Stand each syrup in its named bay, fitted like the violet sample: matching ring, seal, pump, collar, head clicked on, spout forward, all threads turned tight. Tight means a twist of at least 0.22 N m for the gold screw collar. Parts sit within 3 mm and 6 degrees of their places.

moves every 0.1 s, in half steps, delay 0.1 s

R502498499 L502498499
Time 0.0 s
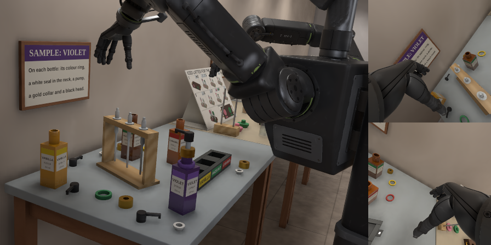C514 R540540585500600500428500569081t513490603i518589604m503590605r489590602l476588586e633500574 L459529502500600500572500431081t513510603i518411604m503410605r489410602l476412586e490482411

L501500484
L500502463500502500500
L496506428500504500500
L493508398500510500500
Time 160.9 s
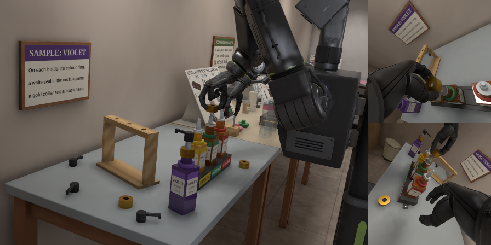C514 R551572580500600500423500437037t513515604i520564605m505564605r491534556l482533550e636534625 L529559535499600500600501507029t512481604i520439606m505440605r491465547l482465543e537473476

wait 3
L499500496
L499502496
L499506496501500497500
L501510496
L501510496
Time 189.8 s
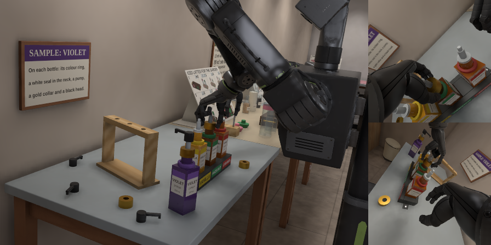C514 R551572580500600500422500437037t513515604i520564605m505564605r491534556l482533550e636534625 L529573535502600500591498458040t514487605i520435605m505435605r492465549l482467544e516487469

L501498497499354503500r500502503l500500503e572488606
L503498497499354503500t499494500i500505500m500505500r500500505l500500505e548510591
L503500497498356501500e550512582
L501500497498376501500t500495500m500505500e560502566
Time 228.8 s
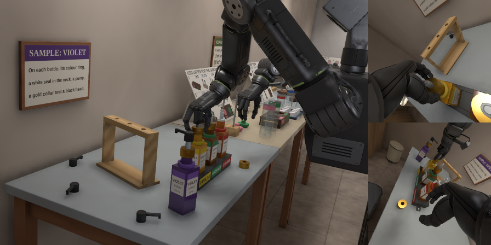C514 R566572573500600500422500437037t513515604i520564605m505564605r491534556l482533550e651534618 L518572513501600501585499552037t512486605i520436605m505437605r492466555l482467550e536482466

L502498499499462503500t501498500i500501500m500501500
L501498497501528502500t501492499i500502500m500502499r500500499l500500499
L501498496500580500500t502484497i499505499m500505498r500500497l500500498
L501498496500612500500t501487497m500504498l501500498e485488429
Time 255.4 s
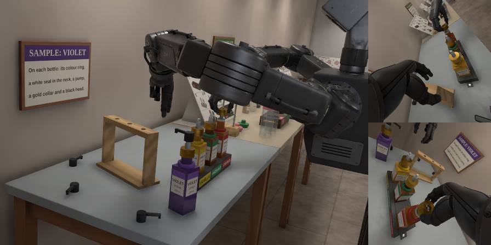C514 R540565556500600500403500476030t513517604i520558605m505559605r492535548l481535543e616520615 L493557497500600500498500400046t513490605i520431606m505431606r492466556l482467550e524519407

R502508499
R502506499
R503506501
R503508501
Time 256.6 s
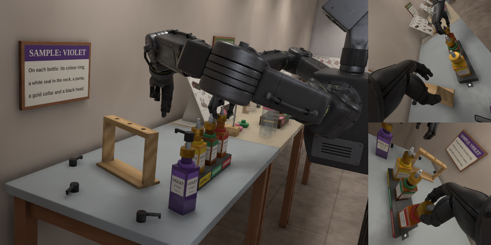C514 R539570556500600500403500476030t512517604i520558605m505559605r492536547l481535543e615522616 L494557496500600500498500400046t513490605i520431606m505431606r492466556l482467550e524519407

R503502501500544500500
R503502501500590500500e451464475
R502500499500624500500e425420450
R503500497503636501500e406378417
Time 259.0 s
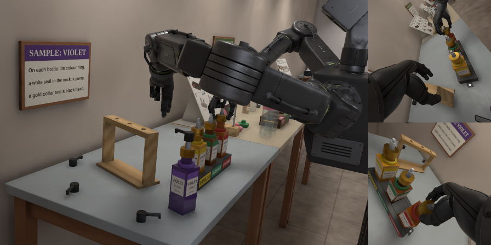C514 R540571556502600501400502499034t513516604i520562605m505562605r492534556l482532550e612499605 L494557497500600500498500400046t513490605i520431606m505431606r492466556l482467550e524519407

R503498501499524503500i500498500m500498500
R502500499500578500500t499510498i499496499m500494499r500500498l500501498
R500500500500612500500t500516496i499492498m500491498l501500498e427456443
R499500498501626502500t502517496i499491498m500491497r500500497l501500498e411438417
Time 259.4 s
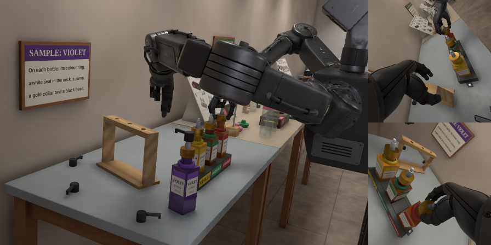C514 R540571556501600500401501513031t512518604i520561605m505562605r492534555l482533549e612501607 L494557497500600500498500400046t513490605i520431606m505431606r492466556l482467550e524519407

R502500499501632502500t502518496i499490498m499489497l501500498e409416382
R502498499503634501500r500500498e416402349
R503498501503634501500t503518495r500500498l500500498e424412336
R503498501504634501500m500490497r500500498l500500498e432444352
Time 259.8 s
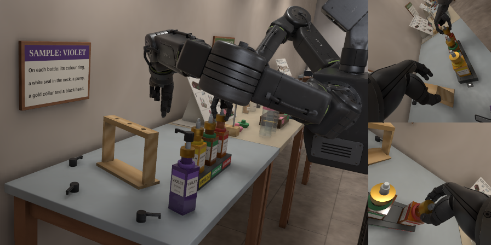C514 R539571556501600499436501577030t512519604i520560605m505561605r492534552l483533547e599489590 L493557496500600500498500400046t513490605i520431606m505431606r492466556l482467550e524519407

R503498501504634501500e437470372
R503498501503628501500t502513497i499493499m500493498r500500499e444490397
R504498501503592501500t500505499i500498499m500497499
R504498499501542502500t499500500i500501500m500501500r500500501l500500501
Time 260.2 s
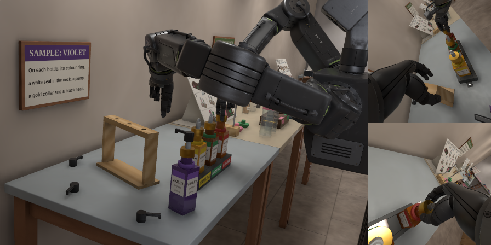C514 R539571556500600500505500600030t513518604i520560605m505561605r492533550l482533545e589481568 L493557496500600500498500400046t513490605i520431606m505431606r492466556l482467550e524519407

R504498499500476500500t500499500i500501500
R504498501500422500500t500498500i500502500m499501500
R504498501500388500500t500498500i500502500m499502500e549492559
R504498501500374500500t500495500i500505500m500505500r500500501l500500501e559504587
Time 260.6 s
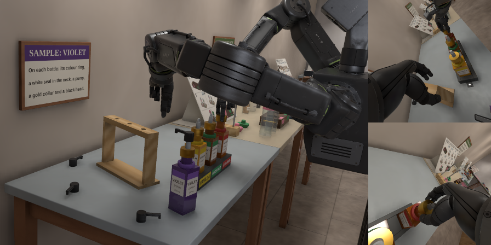C514 R539571556500600500491500600035t513516604i521562605m505563605r492533551l482533546e589480566 L493557496500600500498500400046t513490605i520431606m505431606r492466556l482467550e524519407

R504500499500368500500i499504500m500503500r500500502e565526615
R504500499500368500500t500497500m501501500l500500502e568556643
R502500499498366501500r500500502l500500502e575592662
R503498501498368501500t500504500i500497500m500497500r500500503l500500503e584604651
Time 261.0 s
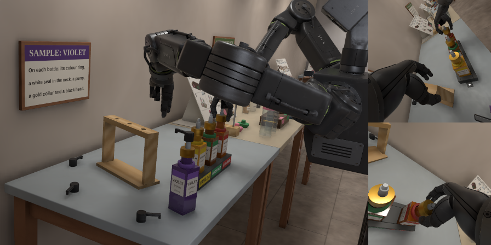C514 R540571556501600500426501567043t512512604i520567605m505567605r492533553l482533548e599483583 L493557496500600500498500400046t513490605i520431606m505431606r492466556l482467550e524519407

R503498503499368503500t500506500i500495500m500495500e586610628
R503498503499374504500i500495500m500495500e580600599
R503498503499410504500t500505500i500495500m500495500e553578564
R501498504499458504500t500500499i500499500m500499500
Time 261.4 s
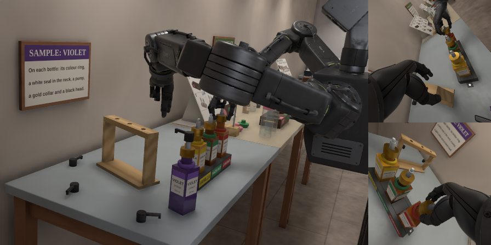C514 R540571556501600501400501499033t513516605i520562605m505562606r492533556l482533550e611499605 L494557497500600500498500400046t513490605i520431606m505431606r492466556l482467550e524519407

R501498502499524503500t500507499i500497500m500497499r500501499l500500499
R500500500498576501500t500514497i499494499m500494498r500500497l501500498
R501500497500612500500t500519496i499492498m500492497e424458449
R499498498501626502500t501517496i499492498m500491497r500500497l501500498e410438420
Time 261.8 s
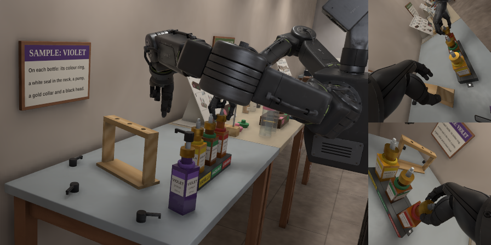C514 R540571556501600500401501513031t513518604i520561606m505562605r492534554l482533549e612503608 L494557497500600500498500400046t513490605i520431606m505431606r492466556l482467550e524519407

R502498499501632502500t502518496i499491498m499490497l500500498e408408380
R502498499503632501500m499489497r500500498l500500498e416390343
R503498501504634501500r500500498l500500498e427396324
R503498503504636501500r500500498e435432341
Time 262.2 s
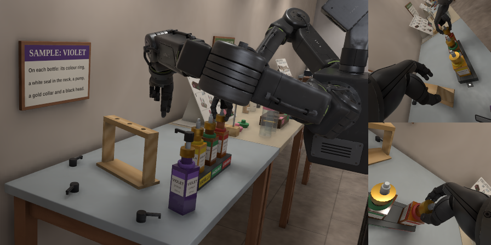C514 R539571556501600499436501577030t512519604i520560605m505561605r492534551l482533547e598490591 L493557497500600500498500400046t513490605i520431606m505431606r492466556l482467550e524519407

R503498503504636501500m500490497r500500498l500501498e439464365
R503498501503628501500t502513497i499494499m500492498l500500499e445488394
R503498501503590501500t500505499i500498499m500497499r500500501
R504498499503540501500t500499500i500501500m500501500l500500501
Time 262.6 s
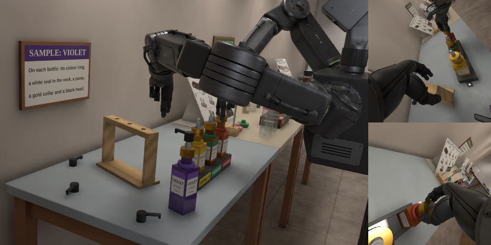C514 R539571556500600500506500600030t512518604i520560605m505561605r492533549l482533545e588481568 L493557496500600500498500400046t513490605i520431606m505431606r492466556l482467550e524519407

R504498501500474500500t500499500i500501500m500501500l500500501
R504498501500422500500t500498500i500502500m500501500
R504498501500388500500t500498500i500502500m500502500e547494566
R504498499500374500500t500495500i500505500m500505500r500500501l500500501
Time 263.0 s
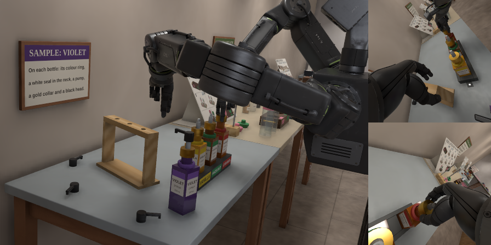C514 R539571556500600500491500600035t512516605i520562605m505563605r492534551l482533546e589480566 L493557496500600500498500400046t513490605i520431606m505431606r492466556l482467550e524519407

R504500499498368501500t500496500i500504500m500503500r500500502e566522612
R504500499498368501500r500500503l500500502e571554640
R504500499498366501500r499501503l500500502e577592662
R503498501499368503500t501504500i500497500m500497500r499500503l500500503e583608655
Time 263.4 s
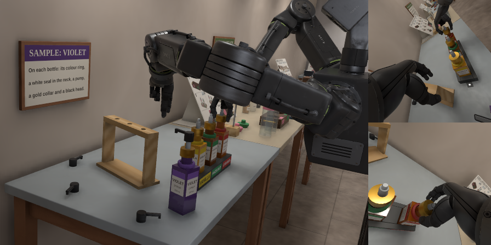C514 R540571556501600500426501567043t512512604i520567605m505567606r492533553l482533547e598483583 L493557496500600500498500400046t513490605i520431606m505431606r492466556l482467550e524519407

R503498503499368503500t501506500i500495500m500495500e585618635
R503498503499374503500i500495500m500494500r500500501
R501498504499410504500t500504500i500495500m500494500
R501496502499450504500t499500500i499500500m500499500
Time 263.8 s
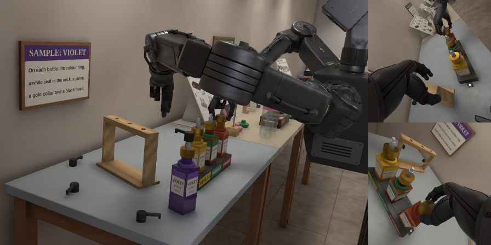C514 R540571556502600501400502500033t513516605i520562605m505562606r491534555l482533550e611499606 L494557497500600500498500400046t513490605i520431606m505431606r492466556l482467550e524519407

Rt499507499i499497500m500497499r500500499
R500498500t500515497i499494499m500494498r500500497l501500498
Rt500519495i499492498m500492497
Ri499492498
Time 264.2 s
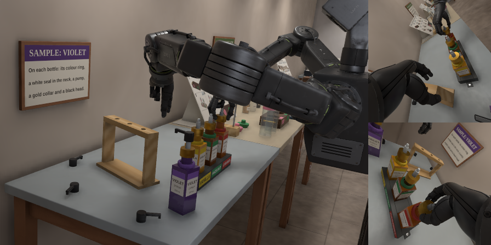C514 R540571556500600501401500486031t514518605i520561605m505561606r492534554l482533549e615503609 L493557496500600500498500400046t513490605i520431606m505431606r492466556l482467550e524519407

Rt500519495i499490498m500490497r500500498l500500498
R503498501500506500500t499512498i500493499m500492498r500500498
R504500501500542500500r500500498l500500498
R504500499500582500500t499513497r500500498l501501498
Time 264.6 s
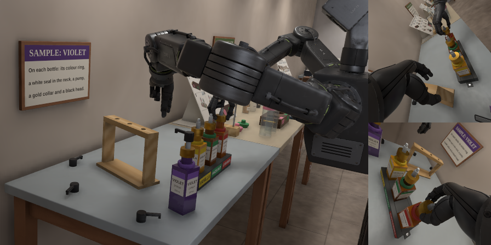C514 R540571556500600500401500488031t513518605i520560605m505561605r492534551l482533546e615503609 L493557496500600500498500400046t513490605i520431606m505431606r492466556l482467550e524519407

R502500499501614502500t500515497r500500498
R501500497501628502500t502516496i498493498m500491497r500501498l500501498e407448425
R501500497503632501500t503518495i498492498m500490497r500501498e406418385
R504500499503632501500t504519495e416394343
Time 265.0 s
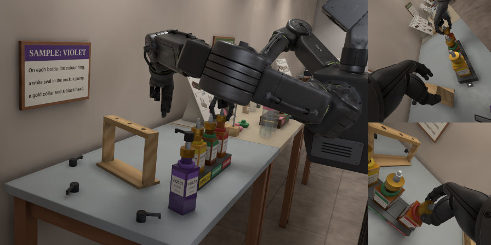C514 R540571556501600499412501548030t511518604i520559605m506561605r492534549l482534544e605498602 L493557496500600500498500400046t513490605i520431606m505431606r492466556l482467550e524519407

R503498501504634501500m499490497r500501499l500501499e426402329
R503498501504634501500e432440352
R503498501503634501500e436468370
R504500501503626501500t502514497i499494499m500492498e447482381
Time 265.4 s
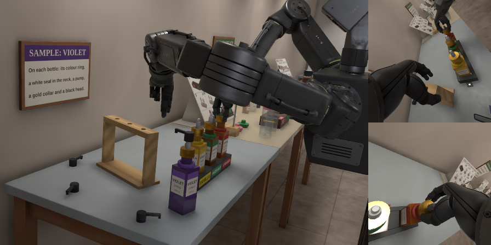C514 R539571556501600500470500595030t513518604i520560605m505561605r492535548l482535543e593483578 L493557496500600500498500400046t513490605i520431606m505431606r492466556l482467550e524519407

R504498501503590501500t500505499i500498499m500497499e466488410
R504498499503542501500t500499500i500501500m500501500
R502498499500476500500t500499500i500501500m500501500
R503498501500422500500t500498500i500502500m500501500
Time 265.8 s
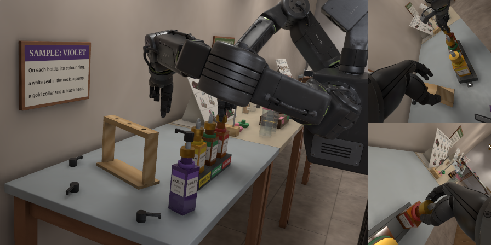C514 R539571556500600501515499599033t512517604i520561605m505563606r492535548l482535543e587480563 L493557496500600500498500400046t513490605i520431606m505431606r492466556l482467550e524519407

R504498501499388498500t500498500i500502500m500502500e546498575
R504498501500374500500t500495500i500504500m500504500r500499501l500499501e554516610
R504500499498370501500t500496500r500499504l500499503e561532629
R502500499498368501500r500499503l500498504e567564652
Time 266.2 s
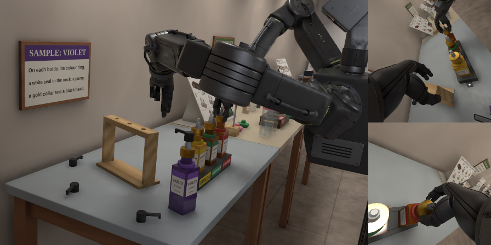C514 R540571556501600501456500590040t513513604i520565605m505566606r492534548l482535544e593480572 L494557496500600500498500400046t513490605i520431606m505431606r492466556l482467550e524519407

R503500497498368501500r500501504l500499502e573594663
R503498501499368503500t500504500i500497500m500496499r500500505l501499504e584606651
R503498503499368503500t500506500i500495500m500494499e587610630
R504498505499374503500i500495500m500495500
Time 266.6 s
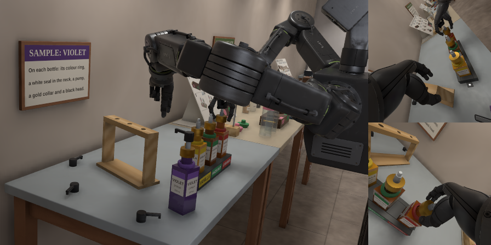C514 R539571556502600500406501534039t513513604i520565605m505565605r492534554l482533548e604492597 L493557496500600500498500400046t513490605i520431606m505431606r492466556l482467550e524519407

R503498503499410504500t500505500i500495500m500495500l500500501
R501498502499458504500t500501500i499500500m500499500
R500500500499524503500t500507499i499497499m500497499r500500499
R502500499500578500500t500514497i499493499m500495498r500500497l500500498
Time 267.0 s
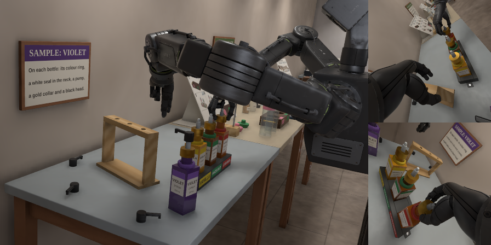C514 R540571556500600501401500489033t513516605i520562605m505562605r492534556l482533550e614503608 L494557497500600500498500400046t513490605i520431606m505431606r492466556l482467550e524519407

R502500499500612500500t501518495i499491498m500493497e425460446
R500498500501626502500m500492498l501500498e412442419
R501498497501632502500t503517496i499490498m500491498r500500498l501500498e408418384
R501498497503634501500r500500498e415398346
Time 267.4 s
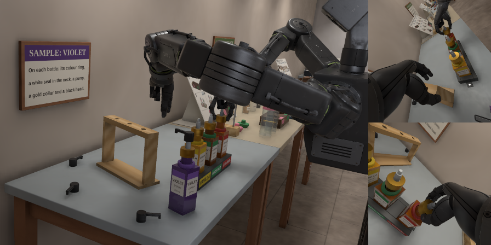C514 R540571556501600500412501548030t511518604i520561605m505561605r492534553l483533548e605498602 L493557496500600500498500400046t513490605i520431606m505431606r492466556l482467550e524519407

R502498499503634501500r500500498l500500498e425406331
R503498501505636502500
R503498501505636502500t504517496r500500498l500500498e437470372
R503498501503628501500t503513497i499492499m499493498e444486391
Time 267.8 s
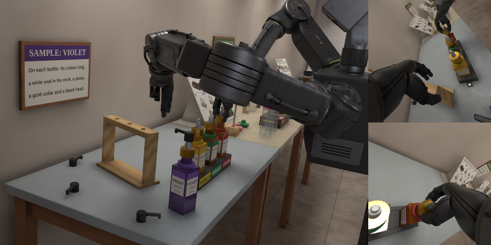C514 R540571556500600500470500595030t512518604i520561605m506561605r492534550l482533546e593483578 L493557496500600500498500400046t513490605i520431606m505431606r492466556l482467550e524519407

R502498499503590501500t500505499i500498499m500498499r499500500l501500500
R502498499500542500500t499500500i500501500m500501500r500500501l500500501
R504498499500476500500t499499500i500501500m500502500e511492494
R504498501500424500500t500498500i500502500m500502500
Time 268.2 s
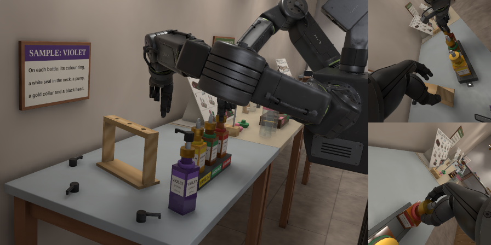C514 R539571556500600500515500599033t511517604i521562605m505563605r492534550l482533545e586481564 L493557496500600500498500400046t513490605i520431606m505431606r492466556l482467550e524519407

R504498501500390500500t500498500i500502500m500502500e548494563
R504498501500374500500t500496500i500504500m500504500
R504500499500368500500i500503500m500502500e563528622
R504500499498366501500t501497500r500500502l500500501e569562652
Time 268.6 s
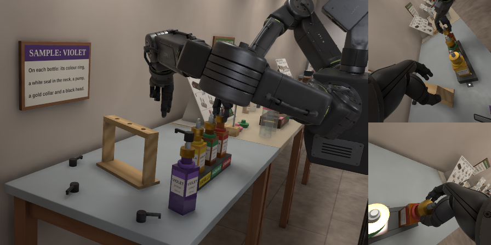C514 R539571556501600500456500590040t511514604i521565605m505566605r492534550l482533546e593480572 L494557496500600500498500400046t513490605i520431606m505431606r492466556l482467550e524519407

R504500499498368501500e576594664
R503498501498368501500t501504500i499497500m500497500r499500505l500500504e584612657
R503498503499368503500t501506500i499495500m500495500e586610628
R501498504499376504500i499495500m500495500e578602600
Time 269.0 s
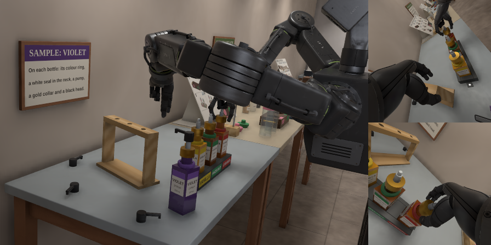C514 R540572556502600500406502534039t512514604i520565605m505565605r492534554l482533548e605492597 L493557497500600500498500400046t513490605i520431606m505431606r492466556l482467550e524519407

R501498504499412504500t500504500i500495500m500495500
R501498502499458504500t500502500i500499500m500498500
R502498499499524503500t500509498i500496499m500496498r500500498l500500499
R502500499500576500500t500516496i499493498m500494497l500500498
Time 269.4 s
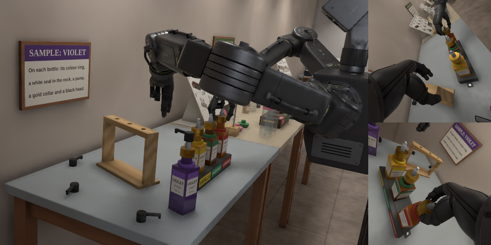C514 R540571556500600501401500490033t513516605i520562606m505561606r491534556l482533550e614504609 L494557497500600500498500400046t513490605i520431606m505431606r492466556l482467550e524519407

R502500499500612500500t501518495i499491498m500493497r500500497l501500498e425456446
R499498498501626502500i499490498m500491498l501501498e409436418
R501498497501632502500t503516496r500500498l501501498e408408380
R502498499503634501500r500500498l500500498e416392341
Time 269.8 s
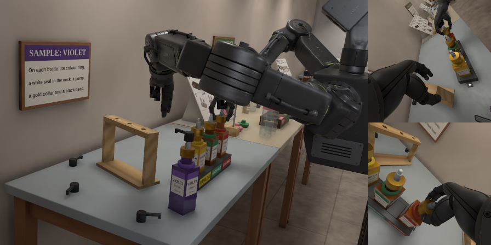C514 R540572556501600499412501548030t511519604i520561605m505561605r491534553l482534547e605498602 L493557497500600500498500400046t513490605i520431606m505431606r492466556l482467550e524519407

R503498501505634502500t504516496r500500498l500500498e423410338
R503498501505636502500e430446357
R503498501504636501500r500500498l500500498e437470372
R502498499503628501500t503513497i499493499m500493498e446482384
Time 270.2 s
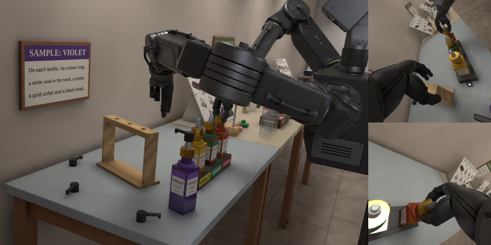C514 R540572556500600500469500595030t512519604i521561605m505561605r491534550l482534545e593484579 L493557496500600500498500400046t513490605i520431606m505431606r492466556l482467550e524519407

R502498499503592501500t500504499i499498499m500498499r500501500l501500500
R502496499501542502500t499500500i500501500m500501500r500500501l500500501
R503498501500476500500t500499500i500501500m500501500e510488492
R503498501500424500500t500498500i500502500m500502500
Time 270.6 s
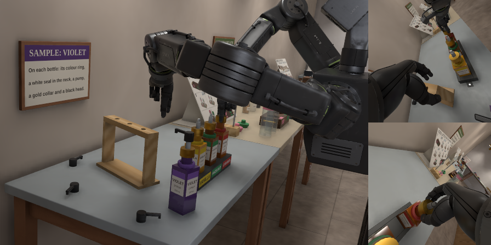C514 R539572556500600500515500599033t511517604i521563605m506563605r492534550l482534545e586482564 L493557496500600500498500400046t513490605i520431606m505431606r492466556l482467550e524519407

R504498501500390500500t500498500i500502500m500502500e548492562
R504498499500374500500t500497500i500503500m500504500
R504498499500368500500t500497500m500503500e563528624
R504500499498368501500r500500502l500500501e567564652
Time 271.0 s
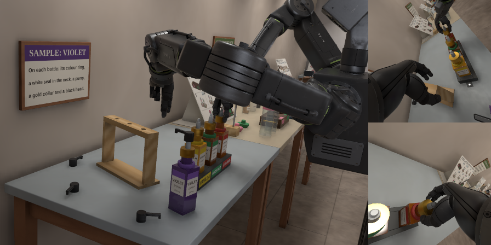C514 R539572556501600500456500590039t511515604i521565605m506566605r492534550l482534545e593480572 L493557496500600500498500400046t513490605i520431606m505431606r492466556l482467550e524519407

R504500499498368501500t501498500l501499502e576594666
R503498501499368503500t501503500i499497500m500497500r500500505l501499505e584612657
R503498503499368503500t501505500i499495500m500495500e586618633
R503498503499374503500m500495500
